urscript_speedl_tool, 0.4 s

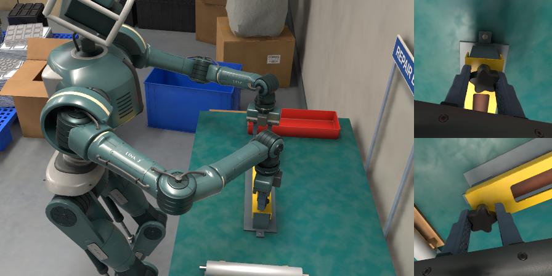R 166 919 954, 0 100 0, 28 0 96, 34. L 194 920 1270, 0 100 0, 97 0 -24, 33. Base. Camera 1827, 0 59 81, 100 0 0

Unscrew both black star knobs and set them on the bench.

speedl(in_tool([0.002, 0.000, -0.005, 0.00, 0.00, -1.53]), a=5) # right
rq_move(255) # right
speedl(in_tool([-0.001, -0.001, -0.004, 0.00, 0.01, -1.53]), a=5) # left
rq_move(254) # left
set_base([0.000, 0.000, 0.000])
